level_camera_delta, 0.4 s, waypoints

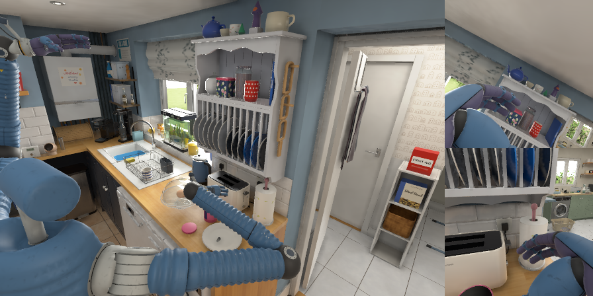R -43 684 1058, -4 70 71, 98 -11 17, 116, tips 15 -27 138, 23 111 142, 6 111 142, -11 112 138. L -570 -58 920, 98 11 -17, -19 31 -93, 116, tips 15 27 139, 23 -111 142, 6 -111 142, -11 -111 137. Camera 935, 1 36 93, 100 -2 0

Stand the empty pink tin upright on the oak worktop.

done
